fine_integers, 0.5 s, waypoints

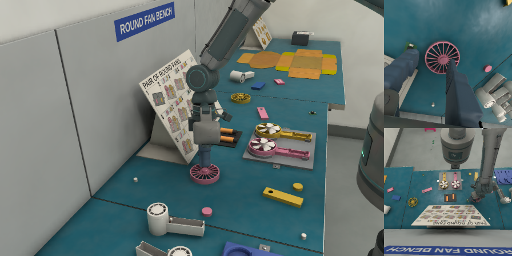R 575 243 52, -10 19 -98, -49 84 22, 60. Base. Camera 203 977 594, 43 -77 -46, -88 -47 -3
57525,24264,5166,7985,-29673,-3337,6046,0,0,0

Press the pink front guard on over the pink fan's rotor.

57322,24731,2989,7984,-29668,-3330,6046,1,13,0
